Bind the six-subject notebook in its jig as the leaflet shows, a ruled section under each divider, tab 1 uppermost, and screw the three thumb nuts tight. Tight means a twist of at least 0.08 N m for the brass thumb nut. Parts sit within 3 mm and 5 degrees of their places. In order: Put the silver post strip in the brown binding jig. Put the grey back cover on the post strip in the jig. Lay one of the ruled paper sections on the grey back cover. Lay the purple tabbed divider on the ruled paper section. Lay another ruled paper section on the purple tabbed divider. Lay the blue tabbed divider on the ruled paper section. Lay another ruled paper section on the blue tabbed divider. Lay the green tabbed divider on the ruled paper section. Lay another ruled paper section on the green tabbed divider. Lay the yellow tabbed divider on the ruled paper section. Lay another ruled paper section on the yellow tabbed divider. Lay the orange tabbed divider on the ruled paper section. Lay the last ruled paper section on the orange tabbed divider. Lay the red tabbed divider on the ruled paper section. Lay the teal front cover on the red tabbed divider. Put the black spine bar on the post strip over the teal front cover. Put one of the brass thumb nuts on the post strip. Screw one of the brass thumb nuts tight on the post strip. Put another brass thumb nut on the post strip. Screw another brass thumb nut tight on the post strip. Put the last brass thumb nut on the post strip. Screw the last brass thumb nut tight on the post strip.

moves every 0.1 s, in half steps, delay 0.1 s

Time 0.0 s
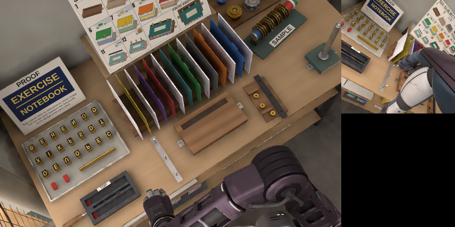C567 R473766290500600500458500591081t513490603i518589604m503590605r489590602l476588586e539696298

hold
R500494500
R500480500e500482500
R500462500e500464500
R499450498e500450500
R499454498e499450498
R499466498e497460500
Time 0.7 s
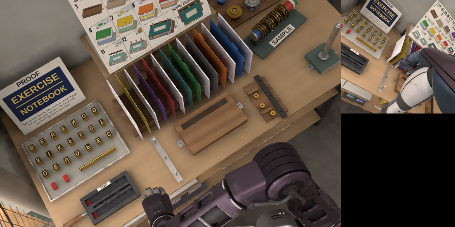C567 R473761290500600500458500591081t513490603i518589604m503590605r489590602l476588586e539690298

R500484500
hold
hold
hold
hold
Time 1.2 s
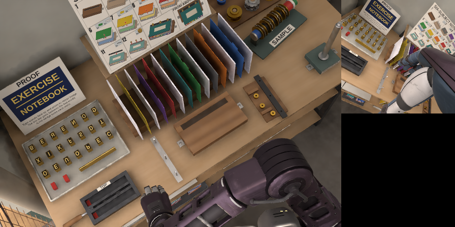C567 R473756290500600500458500591081t513490603i518589604m503590605r489590602l476588586e538685298

B500498502
B499490511
B499475525
B499460540
B499449551
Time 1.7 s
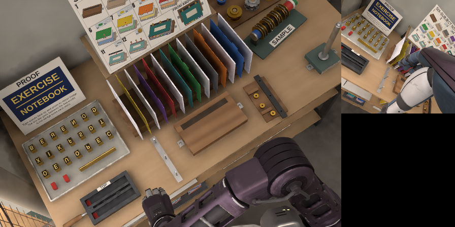C567 R475756288501600500454500589081t513490603i518589604m503590605r489590602l476588586e541685299

B499443557
B499442557
B499447552
B499458543
B499472529
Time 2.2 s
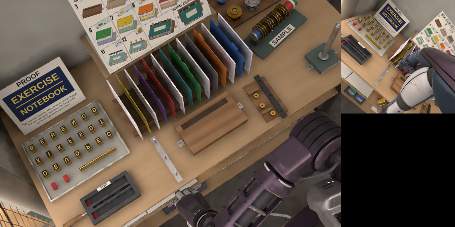C567 R496756288500600500438500578081t513490603i518589604m503590605r489590602l476588586e556685310

B499488513
hold
hold
hold
hold
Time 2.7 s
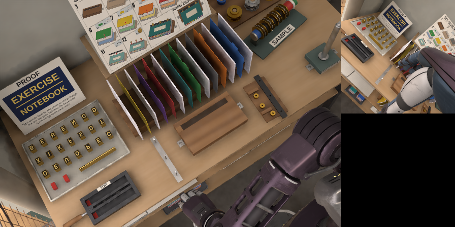C567 R497756287500600500435500576081t513490603i518589604m503590605r489590602l476588586e559685313

hold
hold
hold
hold
R500502497494502499500
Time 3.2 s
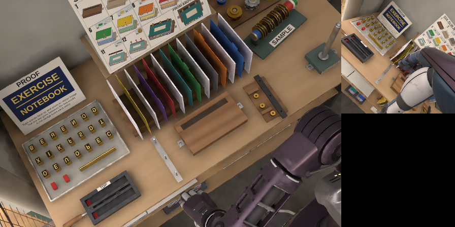C567 R498756287500600500435500576081t513490603i518589604m503590605r489590602l476588586e559685313

R505506491479508499500
R509510480456516499500e503504539
R514512469432526498500e504508560
R513504459409540495500e508516583
R513490452387556490500e509530605
